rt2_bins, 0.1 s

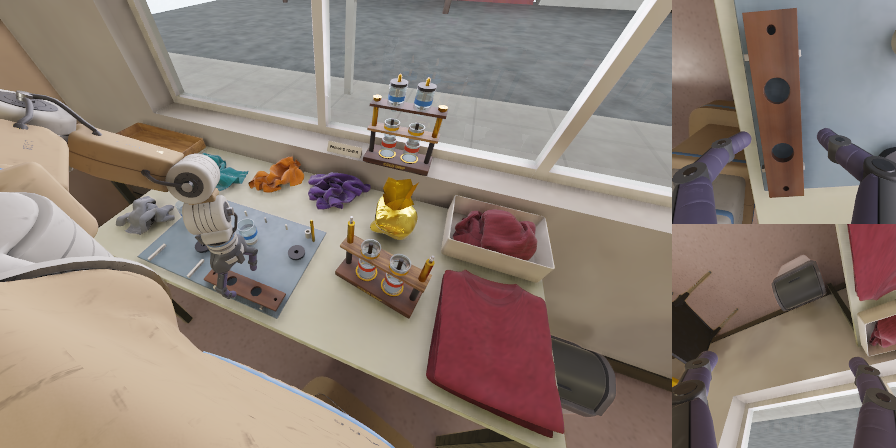R 460 -430 371, 40 -10 -91, 26 97 0, 126, tips 0 -74 146, 0 74 147. L 215 430 54, 0 0 -100, 98 19 0, 65, tips 0 41 146, 0 -41 147. Base. Head 36 48. Camera 90 47 627, 54 39 -74, 59 -81 0

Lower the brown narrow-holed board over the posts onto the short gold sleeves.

0 128 128 128 128 128 128 0 128 128 128 128 128 128 127 128 127 128 128 128 123 128 128 128 128 128 128 128 128 128 128 128
